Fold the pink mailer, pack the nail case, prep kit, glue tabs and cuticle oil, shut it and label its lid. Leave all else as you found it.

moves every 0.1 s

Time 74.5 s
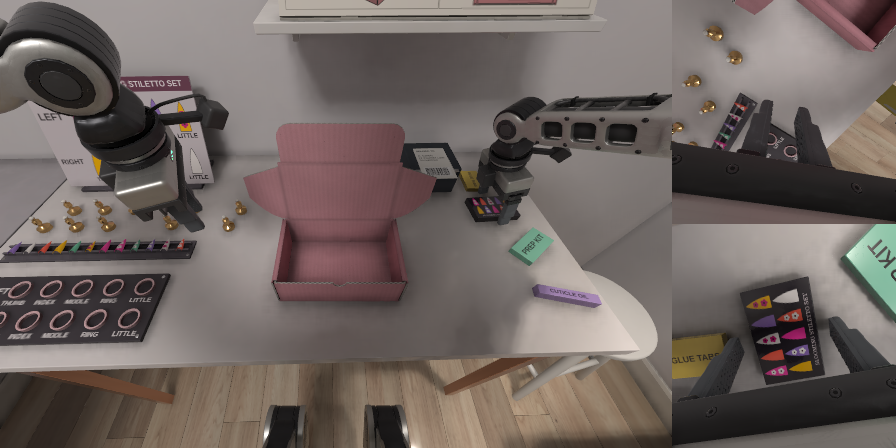C550 R587610356524597501508499400090e598527294 L444572314500599514536513407024e381508274 E500550

R500507500
R500502500501500500500
hold
hold
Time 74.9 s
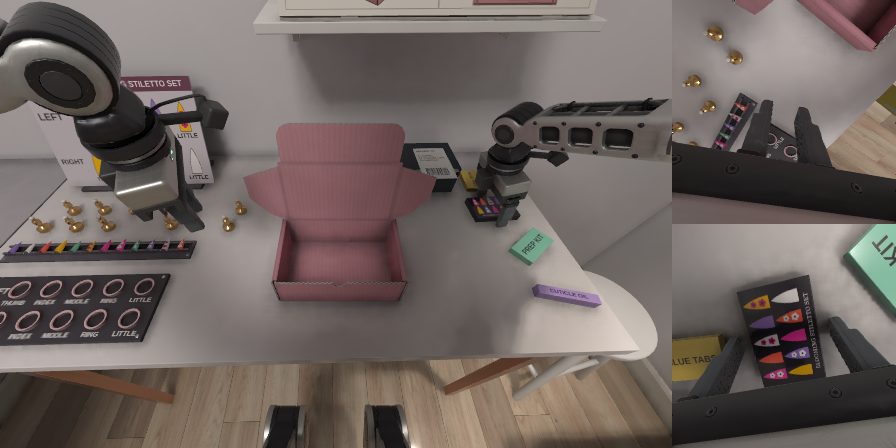C550 R587611356524597502508500400090e597528294 L444572314500599514536513407024e381508274 E500550

R500500500500500500471
hold
hold
hold
R500498500
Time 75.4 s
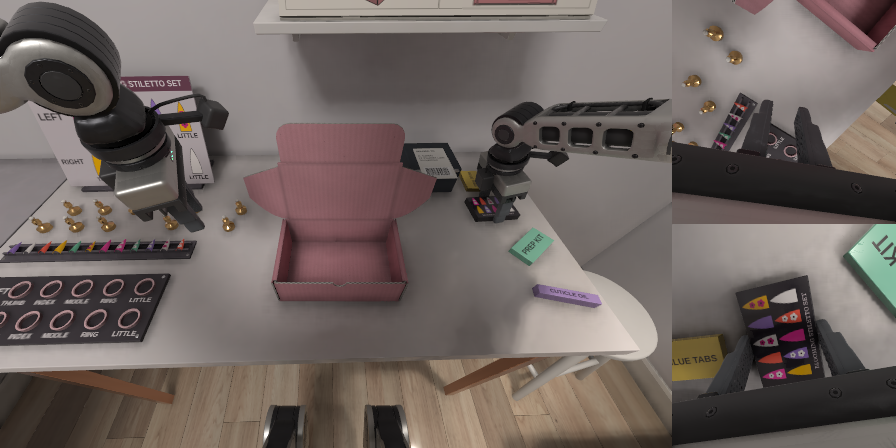C550 R587611356524597502508500400064e598528294 L444572314500599514536513407024e381508274 E500550

R500489500
R500478500
R500473500
R501475500e502486498
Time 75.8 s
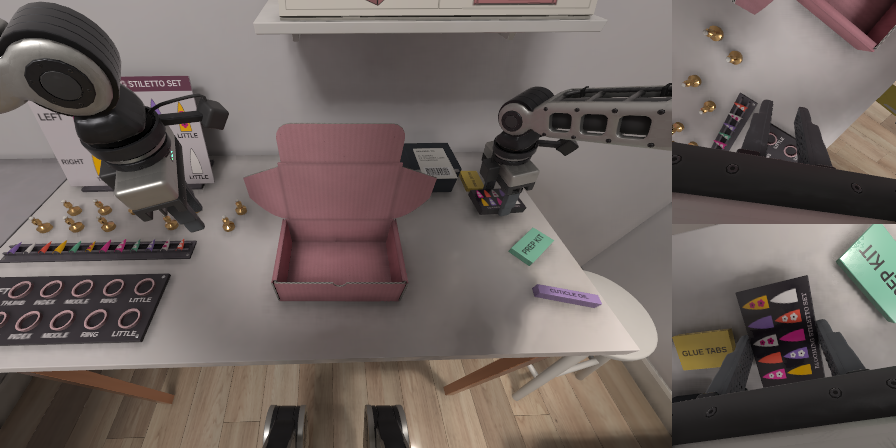C550 R587603356524597503509501400065e599525292 L444572314500599514536513407024e381508274 E500550

R500484500
hold
hold
hold
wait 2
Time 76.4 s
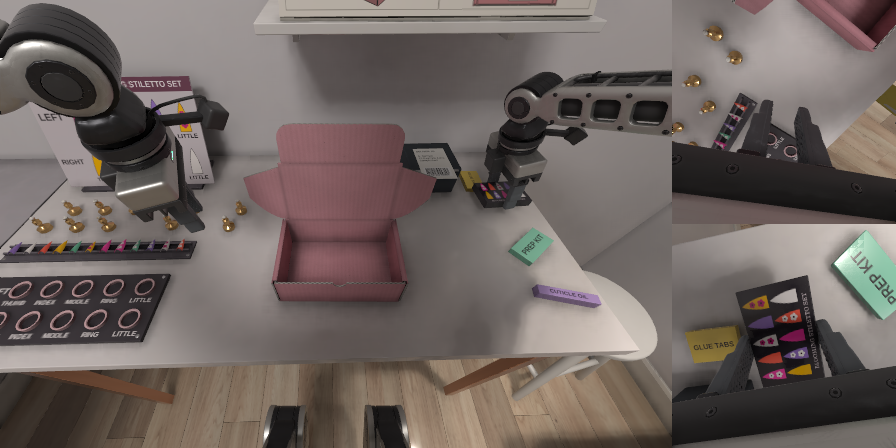C550 R587600356524597502508500400065e599522292 L444573314500599514536513407024e381508274 E500550

R500499498
R500499497
hold
hold
hold
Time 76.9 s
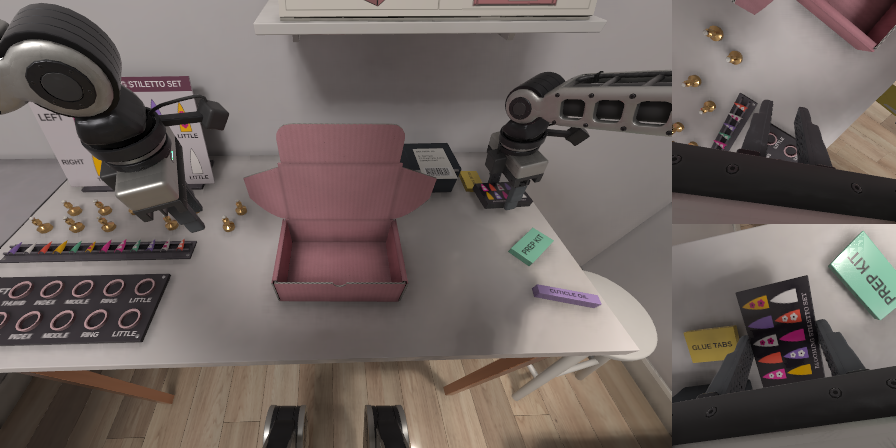C550 R587599356524597502508500400065e600522291 L444573314500599514536513407024e381508274 E500550

R488494482499489500500
R475488464499478500500
R468487456499473500500
R466490456498473500500
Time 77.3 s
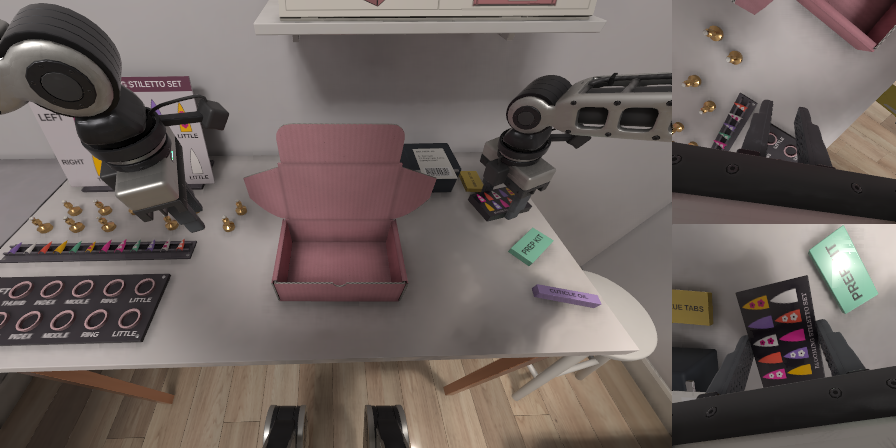C550 R579596344523597508533500406065e606519285 L444573314500599514536513407024e381508274 E500550

R464492458497474501500e509490487
R461491459498474501500
R458491462498474501500
R456491465498474501500
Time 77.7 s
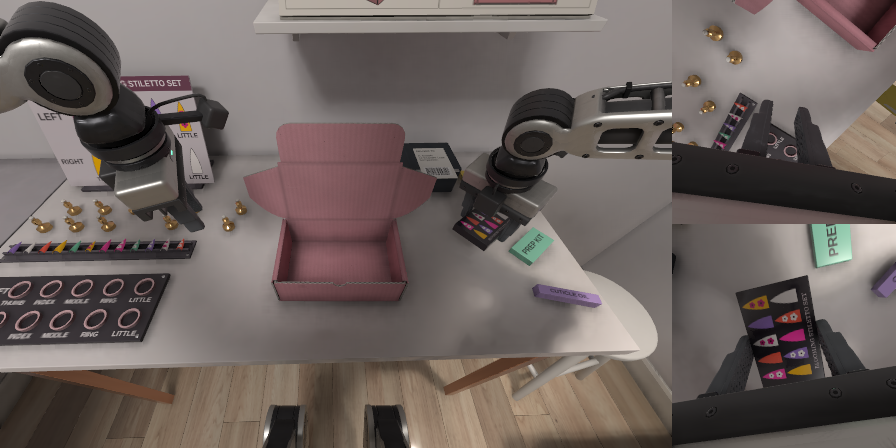C550 R562592327518597513566498425065e609515281 L444572314500599514536513407024e381508274 E500550

R453492470499474501500
R450492474500475501500e481491518
R447493480501475501500e473489524
R445495486501475501500e467491527
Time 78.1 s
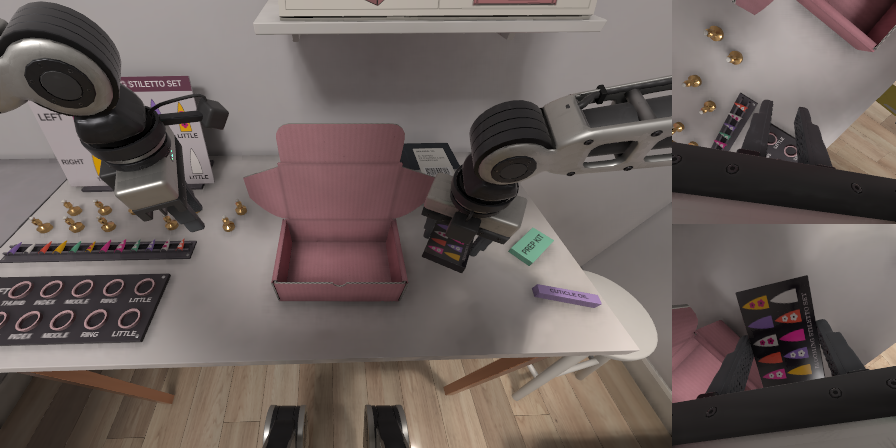C550 R542588315512597519589498455065e601512288 L444572314500599514536513407024e381508274 E500550

R443497493501476501500e461494529
R443499500501476501500e457497528
R443502508501476501500e457499525
R448505512501478501500
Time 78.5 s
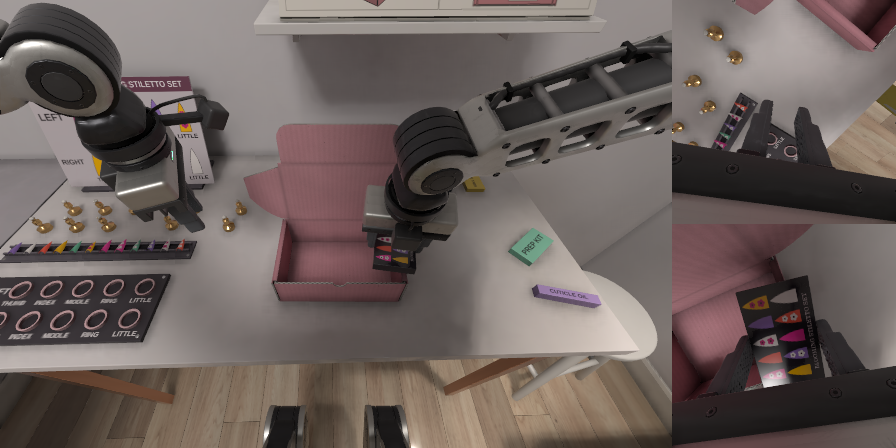C550 R520588314504597523599499485065e583510300 L444573314500599514536513407024e381508274 E500550

R468504509501487501500
hold
R500500501
R501500500500500500500
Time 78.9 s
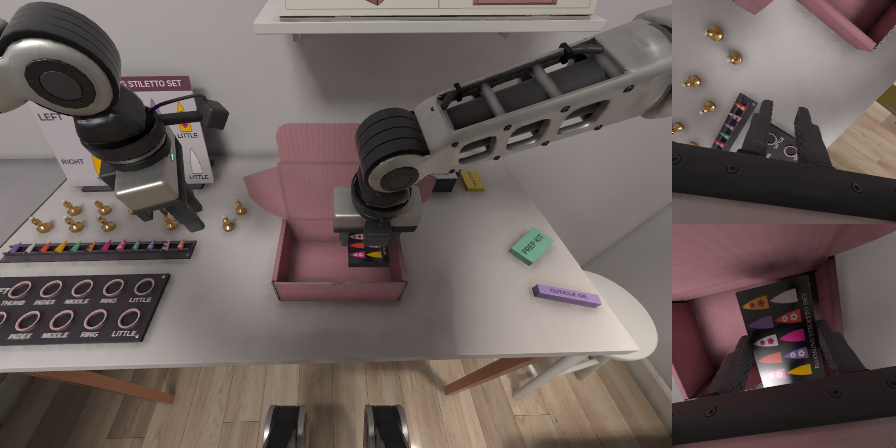C550 R509589317500597524600500501065e577511303 L444572314500599514535513407024e381508274 E500550

R500503500
R501517500
R502533501
R502541501501501500500
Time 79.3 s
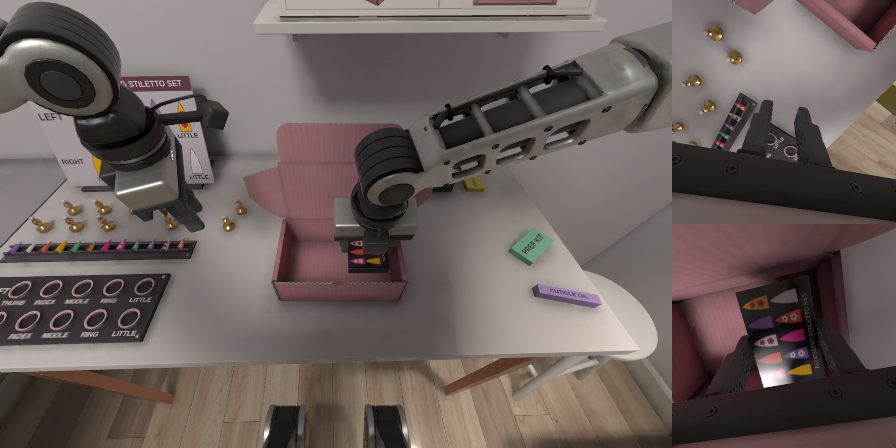C550 R509596317500597524600500501065e576515304 L444572314500599514536513407024e381508274 E500550

R501540501
R501529500e494515504
R501518500
R500508500
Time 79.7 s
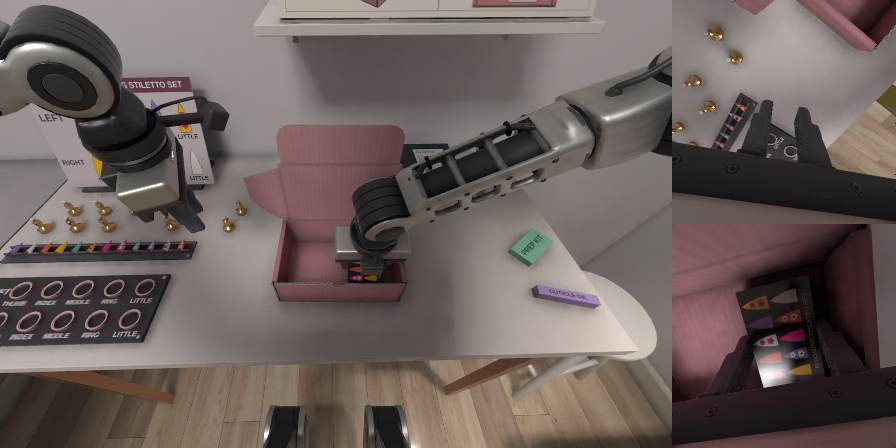C550 R510610317500597525600500501065e574523306 L444573314500599514536513407024e381508274 E500550

R500504500500500500510
R500501500500500500509
R500500500
hold
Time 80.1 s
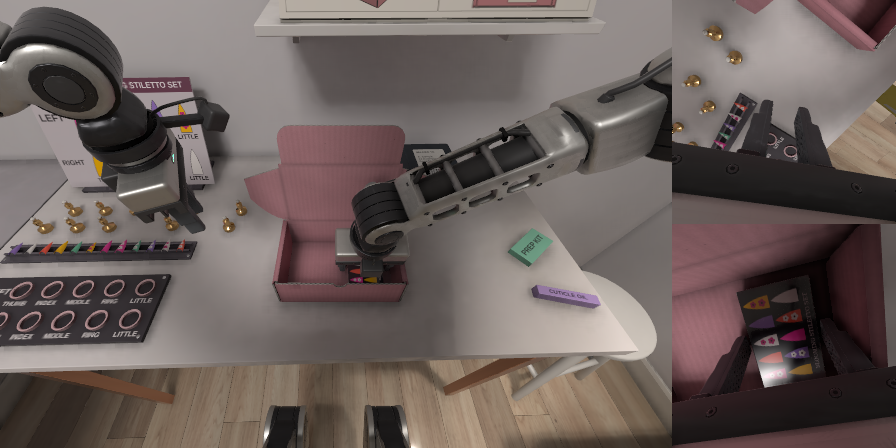C550 R510611317500597525600500501074e574524306 L444573314500599514536513407024e381508274 E500550

R500498500
R500491500
R500482500
R500472500
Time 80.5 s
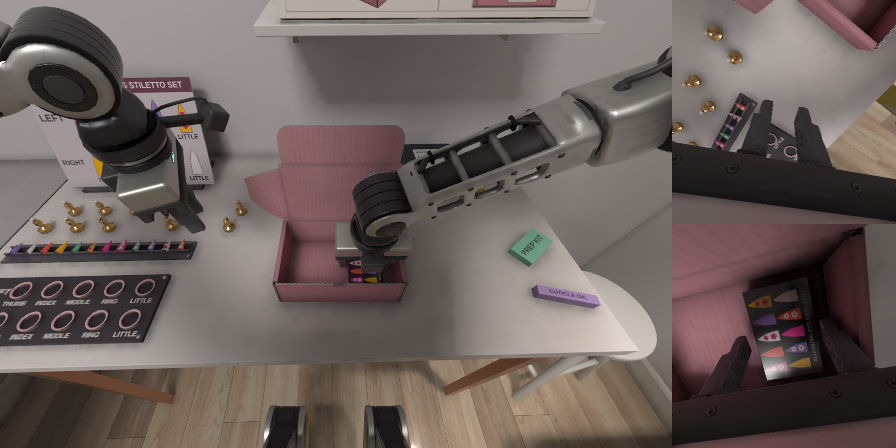C550 R510606317500597525600500500074e574522305 L444573314500599514536513407024e381508274 E500550

R500466500
R500463500e505477494
R503465500499501500500e508477492
R521476503500507500500e520485488
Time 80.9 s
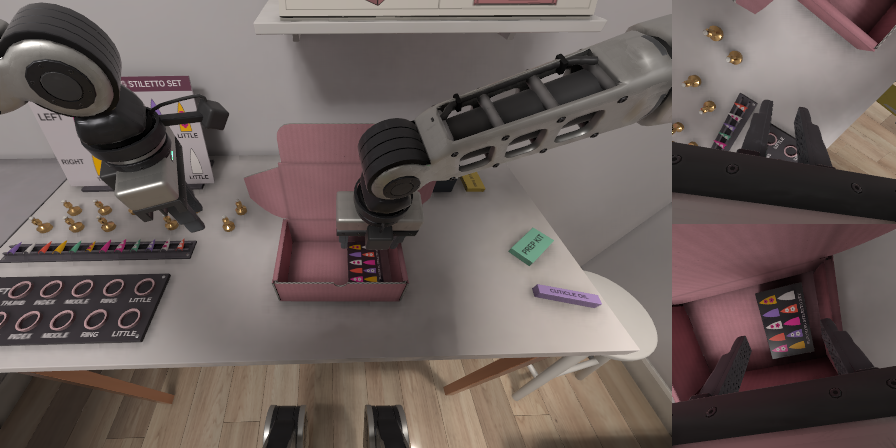C550 R511590318500597524600500499074e578512303 L444572314500599514535513407024e381508274 E500550

R541488506500512500500e535493482
R551496508500515500500e542499478
R553501507500515500497e541503475
R553503508500516500500e539504473
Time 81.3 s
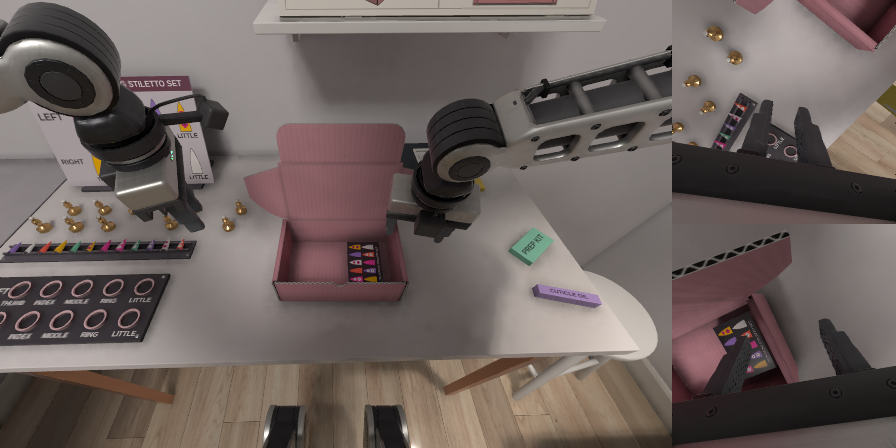C550 R532589321505597524597500478071e594511294 L444572314500599514536513407024e381508274 E500550

R553504507500516500500
R553505508500515499500
R553506508500515499500
R552507508500516500500
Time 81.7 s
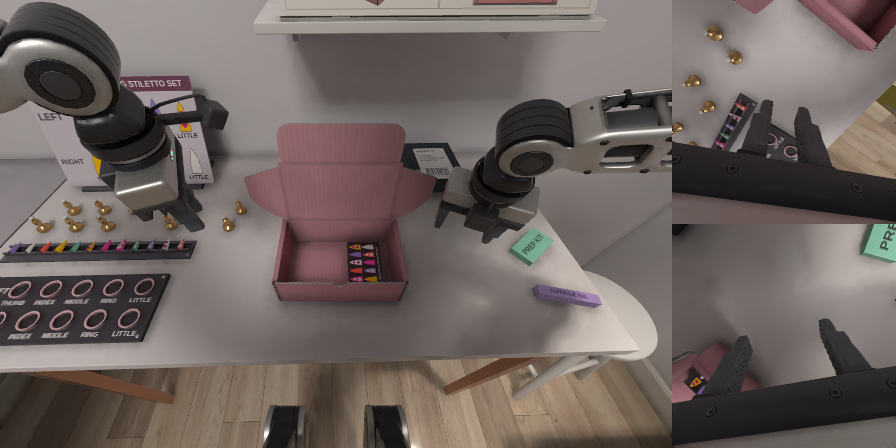C550 R555591324510597522590500456071e608515281 L444572314500599514536513407024e381508274 E500550

R552508507500515500500e523508471
R552509507500515499500e518506474
R551509507500515499500e516513476
R551510507500515500500e515516476
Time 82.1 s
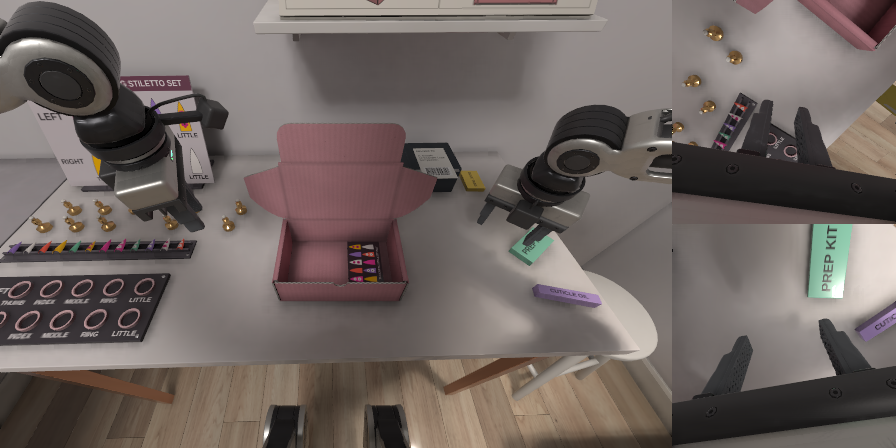C550 R574594327515597519579500439071e617519270 L444572314500599514536513407024e381508274 E500550

R552511507500515500500
R550514507500516499500
R545515507500515499500
R528511504500509500500
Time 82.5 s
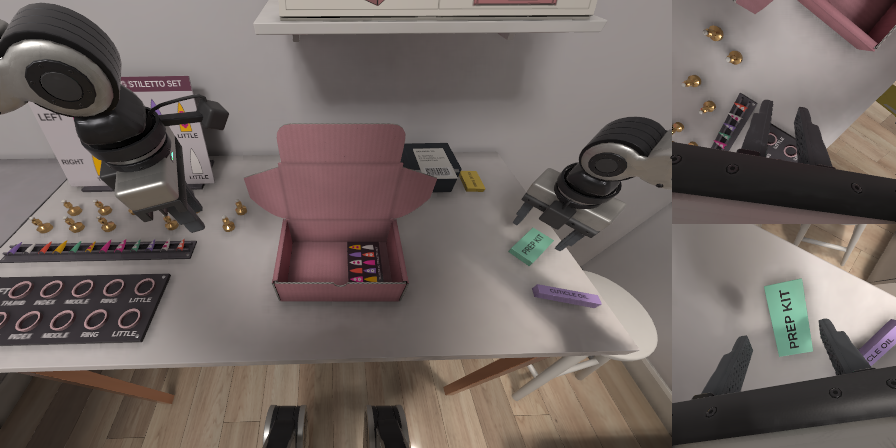C550 R597601330519597515562500422071e621524263 L444573314500599514536513407024e381508274 E500550

hold
hold
hold
hold
hold
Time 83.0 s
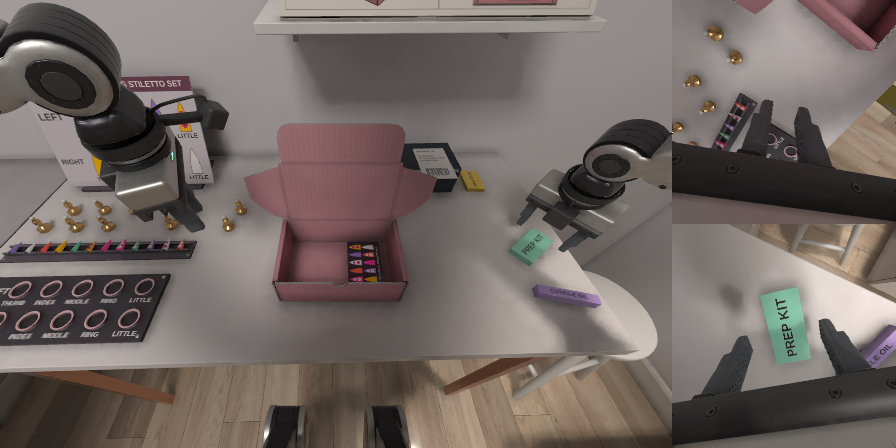C550 R598601330519597515562500421071e621524262 L444572314500599514536513407024e381508274 E500550

R500510500
R501520500
R501523500500501500500
R500520500
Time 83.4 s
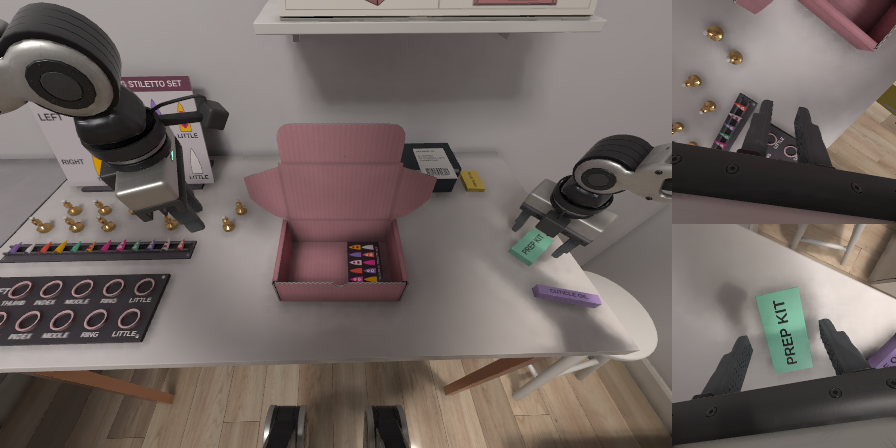C550 R598607330519597515561500421071e620526264 L444572314500599514536513407024e381508274 E500550

R499513500
R500507499
hold
hold
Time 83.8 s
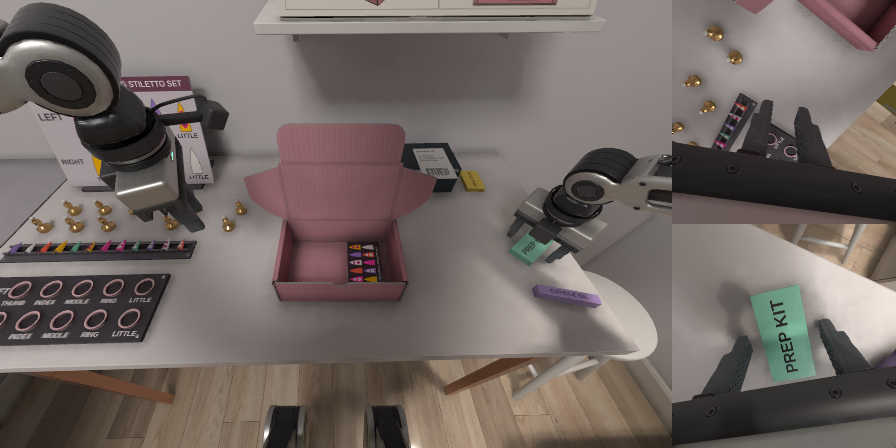C550 R598611330519597515561500421071e620527265 L444572314500599514536513407024e381508274 E500550

R500500500500500500470
hold
hold
hold
R500498500
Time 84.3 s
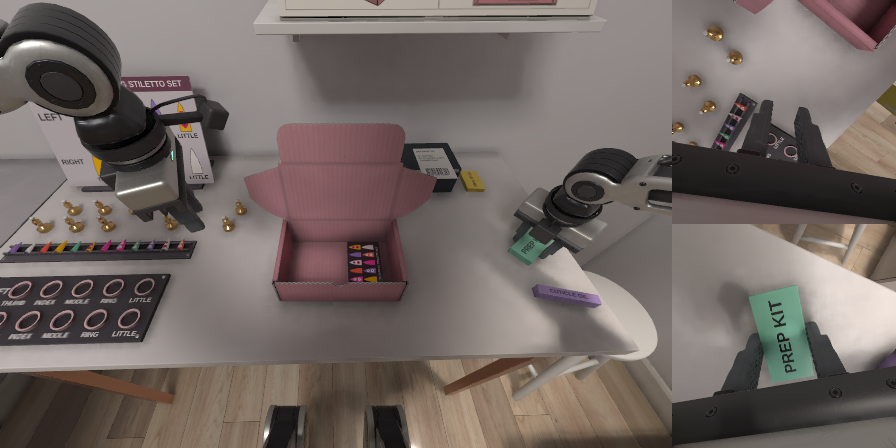C550 R598611330519597515561500421045e620527265 L444572314500599514536513407024e381508274 E500550

R500489500
R500478500
R500473500
R500474500
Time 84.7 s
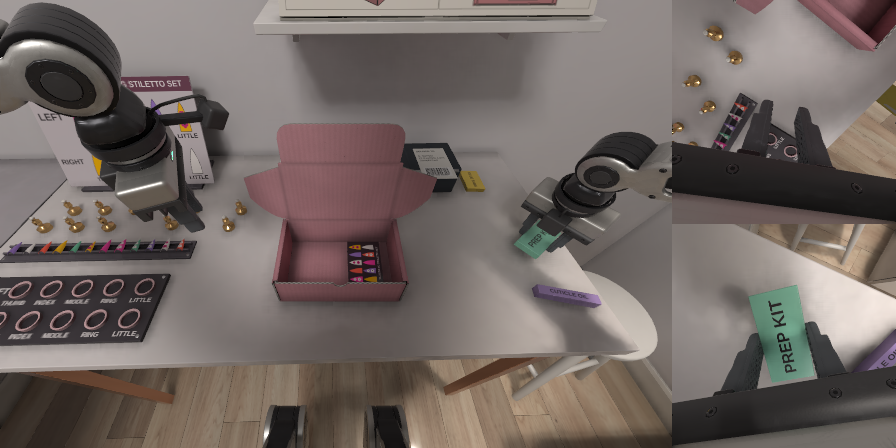C550 R598605330519597515561500421045e621525263 L444572314500599514536513407024e381508274 E500550

R500484500
hold
hold
hold
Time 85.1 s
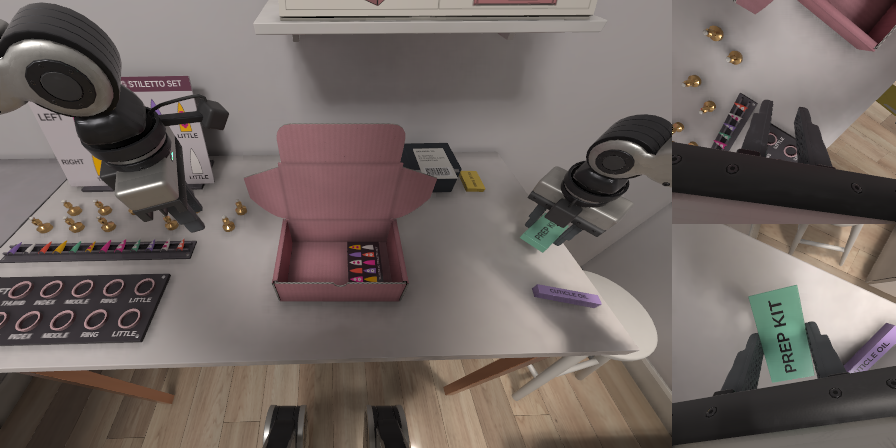C550 R598599330519597515561500421045e621525262 L444572314500599514536513407024e381508274 E500550

R480494494500495500500
R460488487500489500500
R450486485500487499500
R448489486500488500500
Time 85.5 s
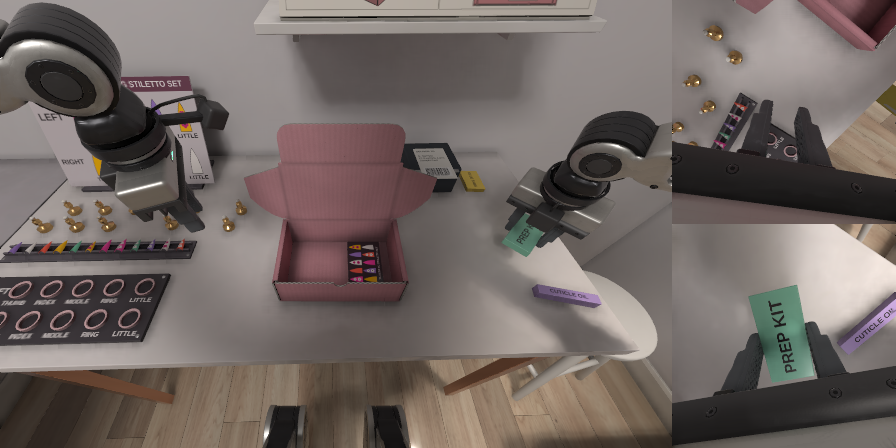C550 R582595325518597518572500431045e621524264 L444572314500599514536513407024e381508274 E500550

R448491487499488500500
R448491488499488500500e485491527
R447492489499488500500e481489531
R447492491499488501500e478490532
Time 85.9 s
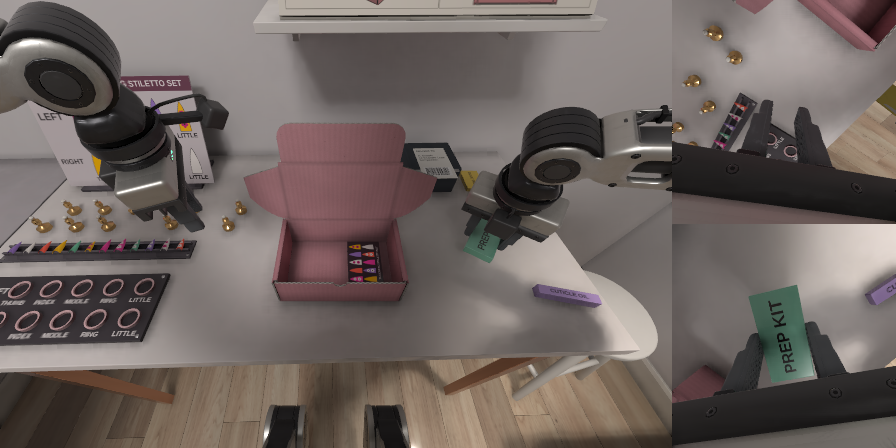C550 R559591320515597520583499444045e614520275 L444572314500599514536513407024e381508274 E500550

R446493492499487501500e474493534
R446494493500487501500e468493535
R446496493500488500500e465494535
R445497495500488500500e461495534
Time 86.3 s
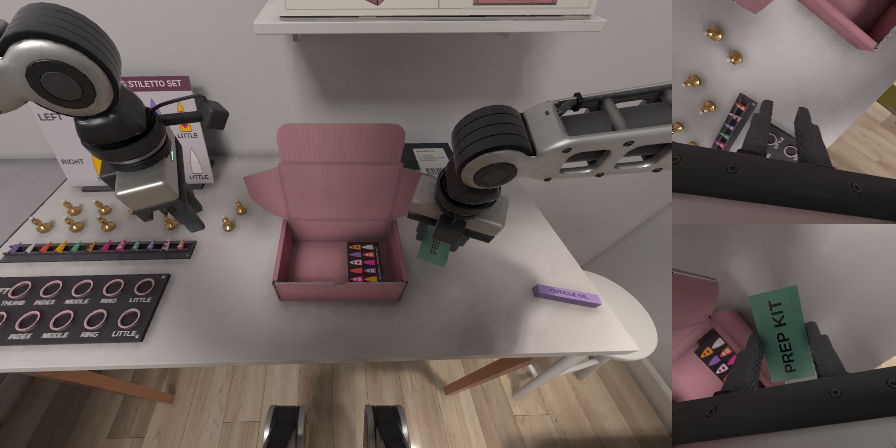C550 R536589317511597522592499461045e601517290 L444572314500599514536513407024e381508274 E500550

R445498496500488501500e457496531
R445499497500487501500e454498528
R445500498500487501500e454500524
R445501499500488500500e452501521
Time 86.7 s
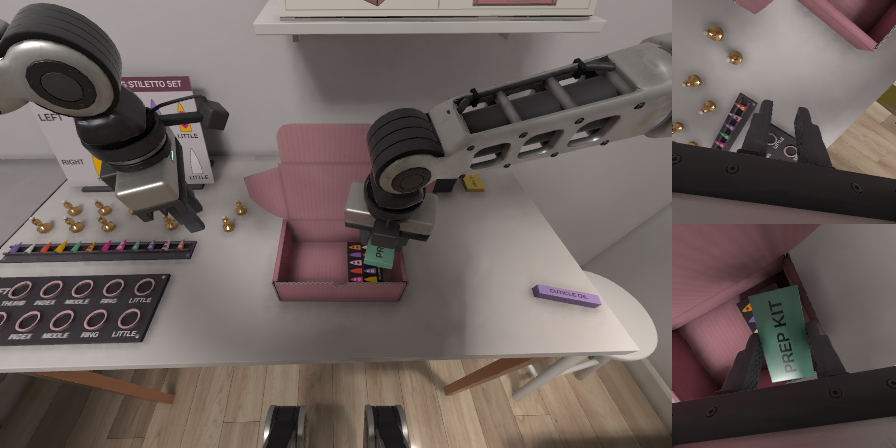C550 R512589316506597523598499478045e581516302 L444572314500599514536513407024e381508274 E500550

R446501501501488500500e452503517
R446502503501487501500e454505513
R446503504500487501500e452505509
R450503506500489500500
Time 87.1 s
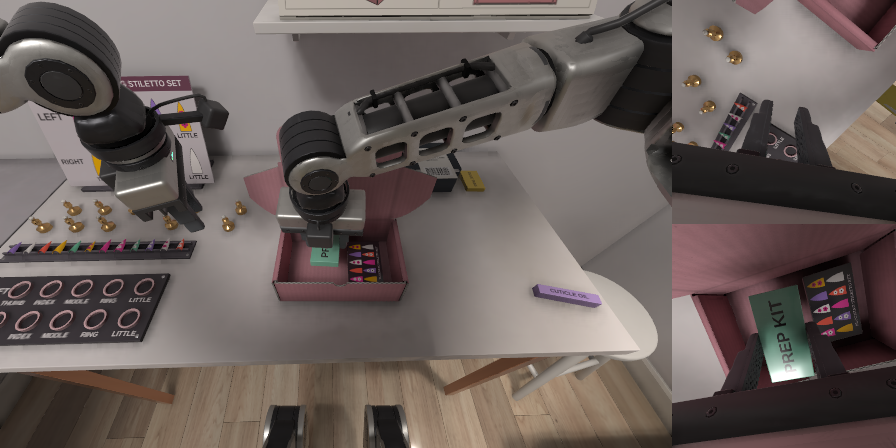C550 R489590317502597524600499496045e561518308 L444572314500599514536513407024e381508274 E500550

R468502504500493500500
hold
R500500500
hold
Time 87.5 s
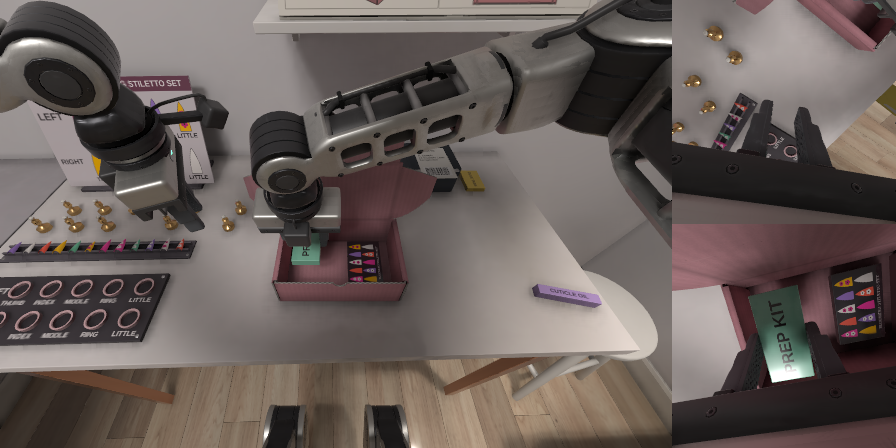C550 R484590317501597524600499501045e553519309 L444572314500599514536513407024e381508274 E500550

R500503500
R501516501
R501531501501500501500
R501540501
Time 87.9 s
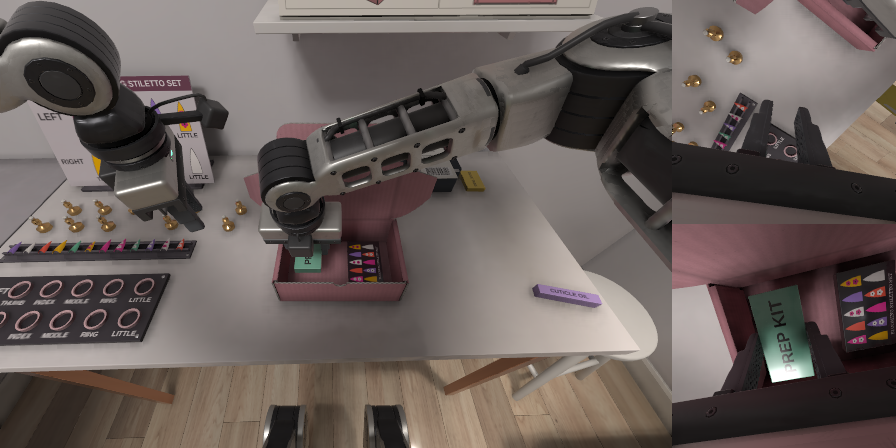C550 R484599318500597525600500500045e553523309 L444572314500599514536513407024e381508274 E500550

R501539501
R501529501500500501500
R500517500e498507500
R500508500
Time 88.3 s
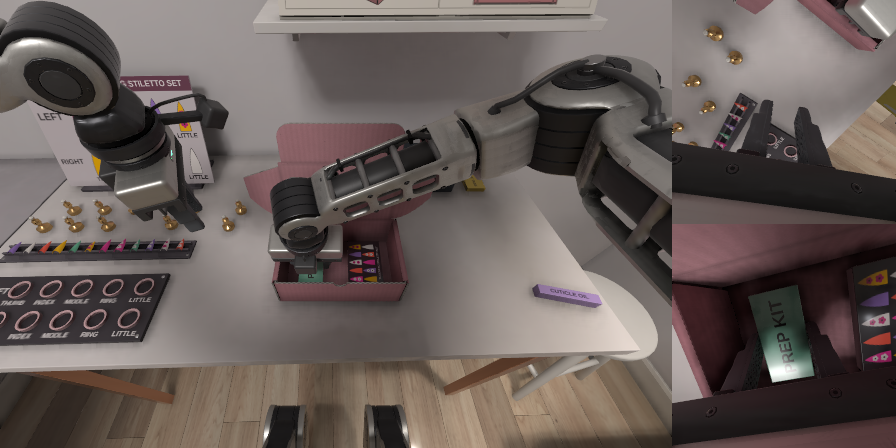C550 R484610318499597525600501500045e552530309 L444572314500599514536513407024e381508274 E500550

R500503500500500500510
R500501500500500500509
hold
R500500500
R500499500
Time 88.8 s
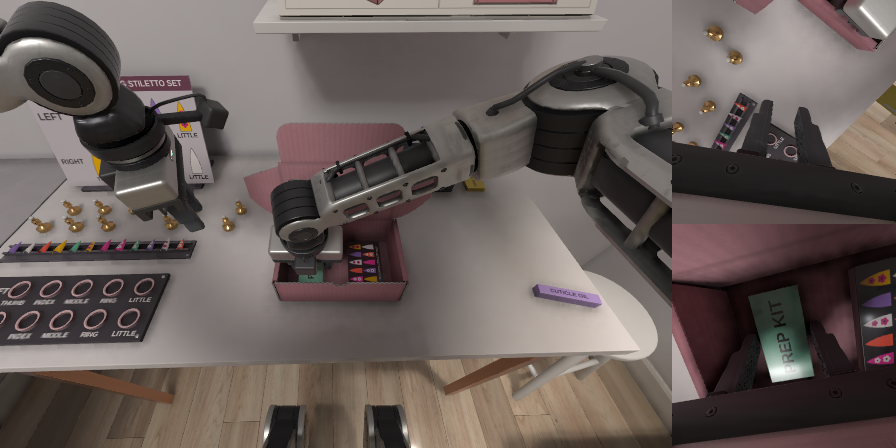C550 R484610318499597525600501500054e552530309 L444572314500599514536513407024e381508274 E500550

R500491500
R500481500
R500472500
R500466500
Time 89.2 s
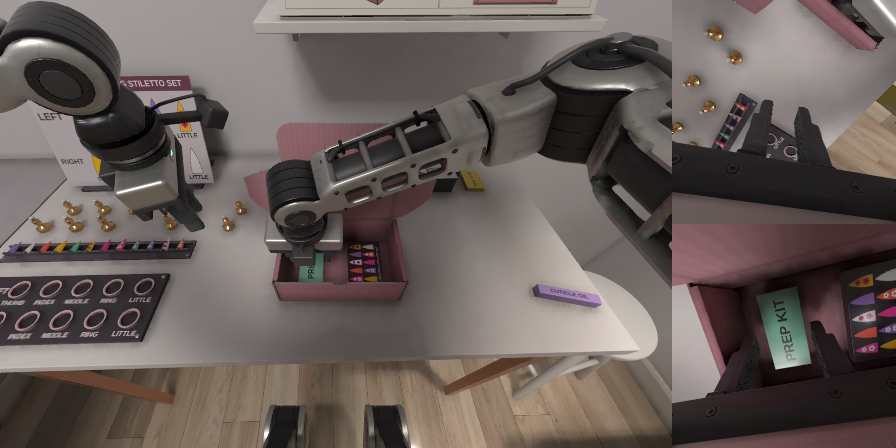C550 R484601318499597525600501500054e553526309 L444572314500599514536513407024e381508274 E500550

R501464500
R504465500e507479498
R521474501e521480496
R541484503500500500503
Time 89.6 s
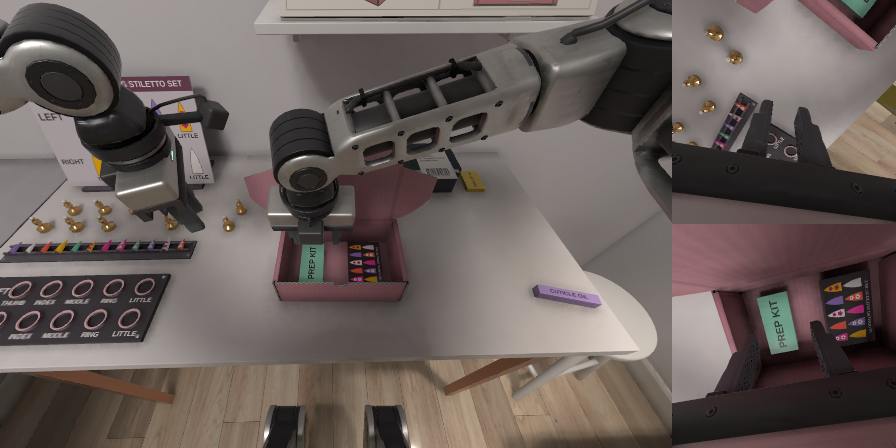C550 R490589318499597525600501501054e558518308 L444572314500599514536513407024e381508274 E500550

R552493503499500500500
R555498504
R555501504499501499500
R555502505498501499504e549500478
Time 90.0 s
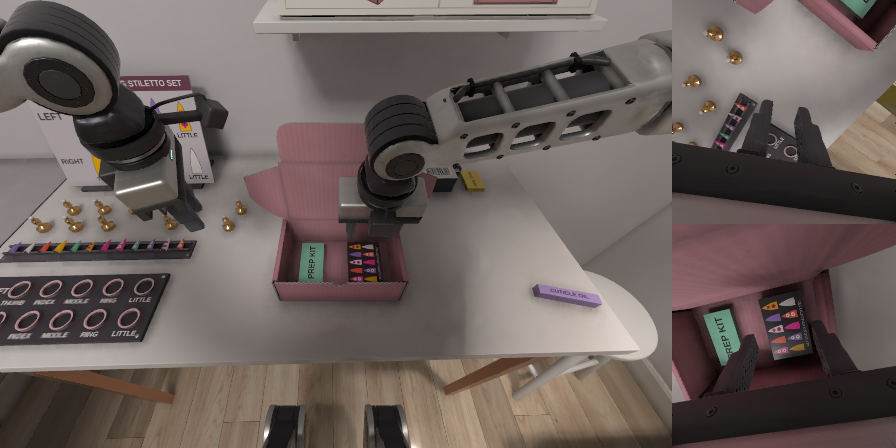C550 R514588320499597524600501500061e581517302 L444572314500599514536513407024e381508274 E500550

R554502507e548500474
R554503508499500500500e546502470
R554504509499500500500e541504468
R553504511499500500503
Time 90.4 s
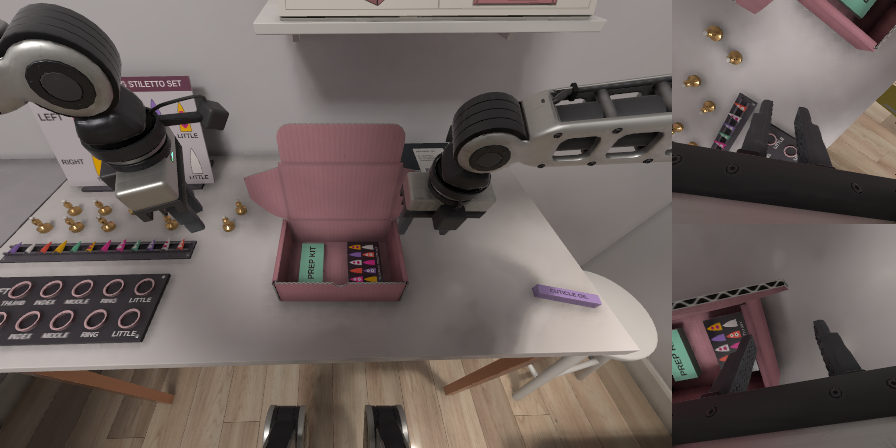C550 R537589324499598522600501500064e601518290 L444572314500599514536513407024e381508274 E500550

R553504514
R553504516
R552505518
R550506521500501499503
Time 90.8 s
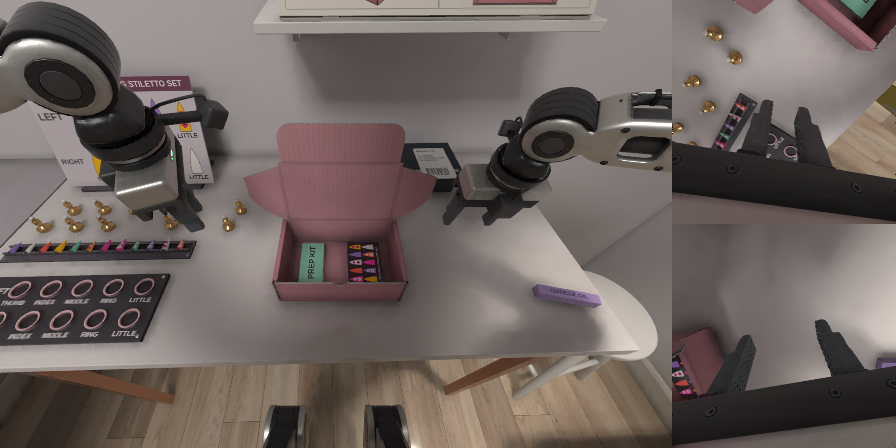C550 R559591331499598521600501500067e614521276 L444572314500599514536513407024e381508274 E500550

R548506525e508502487
R545506530
R541506535501500500500
R537508539502500500500
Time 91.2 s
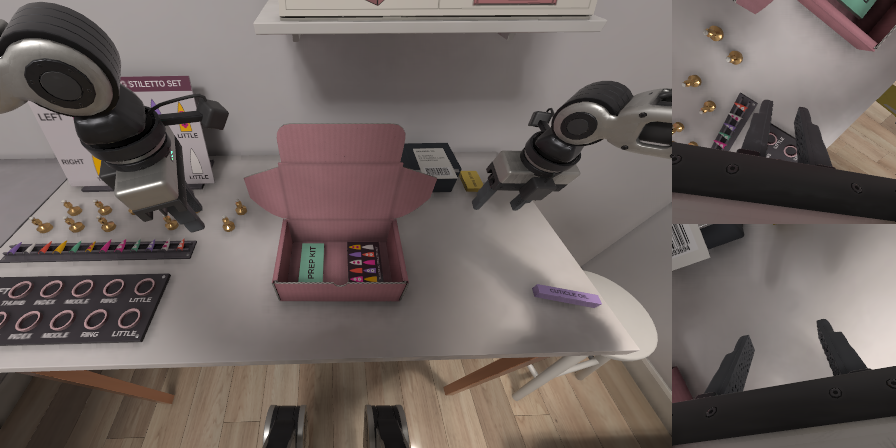C550 R578594344499598522600501499067e616523273 L444572314500599514536513407024e381508274 E500550

R529507545
R522507549502500499503
R513508552e473504535
R505509554
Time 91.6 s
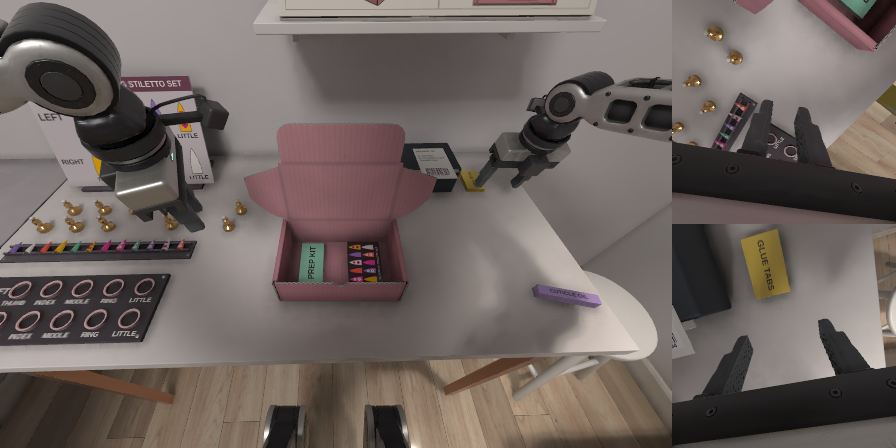C550 R586597365500597524600501499070e608525283 L444572314500599514536513407024e381508274 E500550

R497510552
R491513547501501500500
R492510531
R495505512
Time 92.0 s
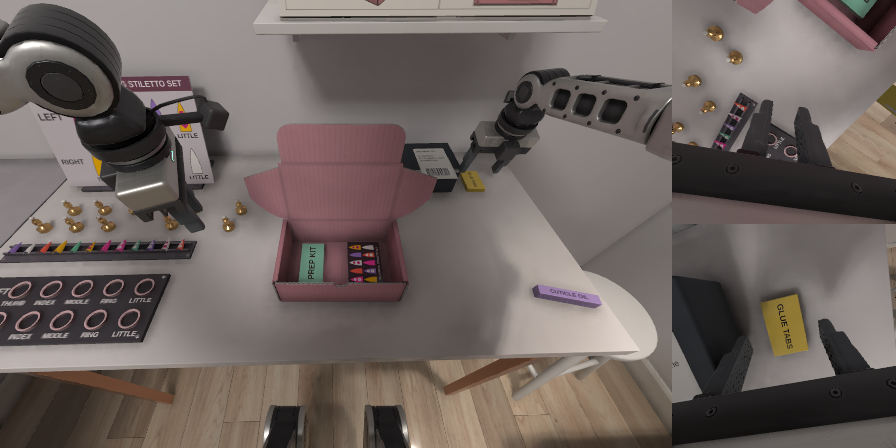C550 R584601381500597524600501498070e592532297 L444573314500599514536513407024e381508274 E500550

R498500502
hold
R499500501
R499508500501499500500
